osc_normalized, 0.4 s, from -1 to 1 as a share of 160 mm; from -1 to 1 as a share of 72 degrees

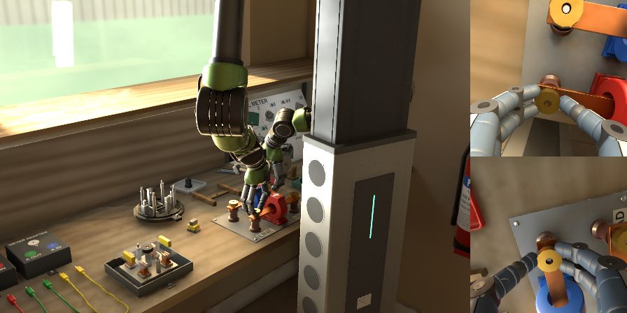R 340 -59 73, -6 -1 -100, -99 -14 6, 20, tips 0 -20 145, 12 16 146, -12 18 146. L 198 93 73, -2 7 -100, 35 -94 -7, 20, tips 0 19 145, 12 -18 146, -12 -17 146. Base. Camera -910 766 702, 83 -45 -33, -48 -88 -1

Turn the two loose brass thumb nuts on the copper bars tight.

[-0.002, -0.008, -0.001, 0.001, -0.003, -0.598, 0.94, 0.000, 0.028, -0.019, 0.000, -0.022, -0.009, 0.000, -0.025, -0.010, -0.010, -0.001, -0.003, -0.003, -0.001, -0.601, 0.95, 0.000, -0.054, -0.035, 0.000, 0.039, -0.021, 0.000, 0.041, -0.021, 0.000, 0.000, 0.000]
